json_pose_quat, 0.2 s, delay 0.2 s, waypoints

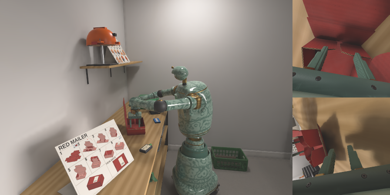R 579 -287 38, 20 75 -63, 1 -64 -76, 30. L 577 135 85, 2 -1 -100, 100 -1 2, 62. Base. Camera 562 1564 668, -6 -97 -23, -100 7 -3
{"right": {"position": [0.579, -0.287, 0.038], "rotation": [0.420, -0.902, 0.037, -0.093], "gripper": 0.030}, "left": {"position": [0.577, 0.135, 0.085], "rotation": [0.011, 0.710, 0.704, 0.004], "gripper": 0.062}, "base": [0.000, 0.000, 0.000]}

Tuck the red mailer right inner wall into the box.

{"right": {"position": [0.586, -0.268, 0.036], "rotation": [0.420, -0.902, 0.037, -0.092], "gripper": 0.023}, "left": {"position": [0.578, 0.137, 0.075], "rotation": [0.007, 0.710, 0.704, 0.003]}}
